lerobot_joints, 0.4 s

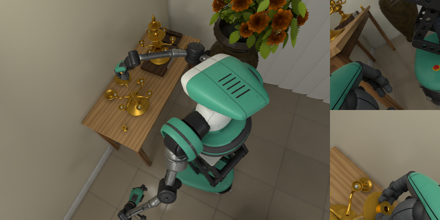R joints 91 0 -69 72 52 -81 41, 557 147 1078, 2 -2 -100, 90 44 1, 19, tips 14 35 125, 21 68 128, 4 70 126, -10 40 66, -21 39 59. L joints -19 30 49 48 79 -100 -133, 89 508 625, 5 -25 -97, -48 84 -25, 24, tips 14 -27 124, 24 -66 125, 7 -66 125, -10 -40 66, -22 -40 60. Torso joints 270. Base. Camera -162 383 2022, 38 -24 -89, -68 -73 -9
{"right_j1.pos": 91.0, "right_j2.pos": -0.3, "right_j3.pos": -69.2, "right_j4.pos": 72.2, "right_j5.pos": 52.5, "right_j6.pos": -81.2, "right_j7.pos": 40.8, "right_grip.pos": 20, "right_thumb_x.pos": 14.5, "right_thumb_y.pos": 35.2, "right_thumb_z.pos": 124.7, "right_index_x.pos": 21.2, "right_index_y.pos": 67.5, "right_index_z.pos": 127.6, "right_middle_x.pos": 4.0, "right_middle_y.pos": 70.4, "right_middle_z.pos": 126.5, "right_ring_x.pos": -10.0, "right_ring_y.pos": 40.2, "right_ring_z.pos": 65.7, "right_little_x.pos": -20.8, "right_little_y.pos": 39.2, "right_little_z.pos": 59.5, "left_j1.pos": -18.5, "left_j2.pos": 29.7, "left_j3.pos": 49.0, "left_j4.pos": 48.4, "left_j5.pos": 79.0, "left_j6.pos": -100.2, "left_j7.pos": -133.4, "left_grip.pos": 25, "left_thumb_x.pos": 14.4, "left_thumb_y.pos": -27.3, "left_thumb_z.pos": 124.2, "left_index_x.pos": 23.7, "left_index_y.pos": -65.8, "left_index_z.pos": 125.4, "left_middle_x.pos": 6.5, "left_middle_y.pos": -66.2, "left_middle_z.pos": 125.1, "left_ring_x.pos": -9.7, "left_ring_y.pos": -39.8, "left_ring_z.pos": 65.8, "left_little_x.pos": -21.8, "left_little_y.pos": -39.6, "left_little_z.pos": 59.5, "t1.pos": 269.5, "forward.pos": 0.0, "left.pos": 0.0, "turn_left.pos": 0.0}

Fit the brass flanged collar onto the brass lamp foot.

{"right_j1.pos": 90.0, "right_j2.pos": -0.1, "right_j3.pos": -69.7, "right_j4.pos": 72.8, "right_j5.pos": 51.7, "right_j6.pos": -80.5, "right_j7.pos": 41.3, "right_grip.pos": 4, "right_thumb_x.pos": 14.8, "right_thumb_y.pos": 49.5, "right_thumb_z.pos": 119.8, "right_index_x.pos": 20.6, "right_index_y.pos": 61.6, "right_index_z.pos": 126.4, "right_middle_x.pos": 4.5, "right_middle_y.pos": 61.1, "right_middle_z.pos": 123.0, "right_ring_x.pos": -10.1, "right_ring_y.pos": 40.2, "right_ring_z.pos": 65.4, "right_little_x.pos": -20.5, "right_little_y.pos": 39.2, "right_little_z.pos": 59.5, "left_j1.pos": -18.5, "left_j2.pos": 29.7, "left_j3.pos": 49.0, "left_j4.pos": 48.4, "left_j5.pos": 79.0, "left_j6.pos": -100.2, "left_j7.pos": -133.4, "left_grip.pos": 25, "left_thumb_x.pos": 14.5, "left_thumb_y.pos": -27.2, "left_thumb_z.pos": 124.2, "left_index_x.pos": 24.1, "left_index_y.pos": -66.7, "left_index_z.pos": 125.2, "left_middle_x.pos": 6.5, "left_middle_y.pos": -66.2, "left_middle_z.pos": 125.1, "left_ring_x.pos": -9.7, "left_ring_y.pos": -39.8, "left_ring_z.pos": 65.8, "left_little_x.pos": -21.7, "left_little_y.pos": -39.6, "left_little_z.pos": 59.6, "t1.pos": 269.6, "forward.pos": 0.0, "left.pos": -0.1, "turn_left.pos": 0.0}
